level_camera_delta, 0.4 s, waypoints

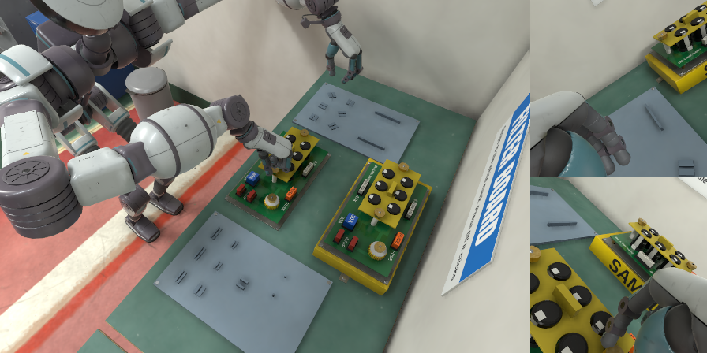R 43 827 628, 3 100 -1, 98 -4 -20, 0, tips 7 44 153, 38 71 155, 9 56 87. L 267 746 974, 1 100 -1, -84 1 54, 29, tips 22 -33 153, 34 -82 155, 9 -83 154. Base. Camera 1721, 1 81 58, 100 -2 0

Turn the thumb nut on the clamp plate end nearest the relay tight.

R500499500500500501500t517509496i490491495m500500499 L500500500500500500501t500500500i500500500m500500500 B500500500
